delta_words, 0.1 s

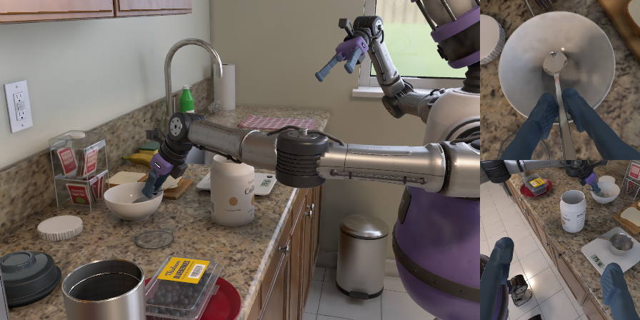R 264 181 1359, -57 54 -62, -55 30 78, 100. L -224 439 1117, -50 83 25, 45 0 89, 7. Camera 1438, 0 31 95, 100 1 0

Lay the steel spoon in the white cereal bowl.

R right 0 L left 1 down 7 away 1 tipaway 0 close 7
